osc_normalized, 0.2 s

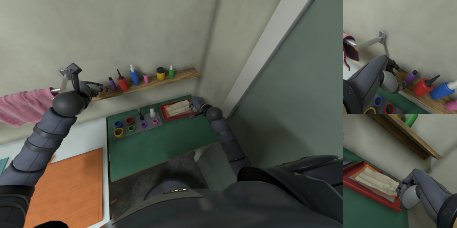R 559 -249 77, 40 10 -91, 91 6 41, 0, tips 21 44 80, 18 48 124, 6 44 74, -10 40 66, -23 39 59. L 606 197 293, 62 -54 -58, -66 -75 0, 18, tips 15 -24 124, 16 -70 125, 7 -44 74, -10 -40 66, -22 -39 60. Base. Camera 121 -16 652, 58 -14 -81, -23 -97 0

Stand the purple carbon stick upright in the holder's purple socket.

[0.000, 0.000, 0.000, 0.000, 0.000, 0.000, 1.00, 0.000, 0.000, 0.000, 0.000, 0.000, 0.000, 0.000, 0.000, 0.000, 0.000, 0.000, 0.000, 0.000, 0.000, 0.000, 0.015, -0.015, 0.000, 0.000, 0.000, 0.000, 0.62, 0.000, 0.000, 0.000, 0.000, 0.000, 0.000, 0.000, 0.000, 0.000, 0.000, 0.000, 0.000, 0.000, 0.000, 0.000, 0.000, 0.000, 0.000]
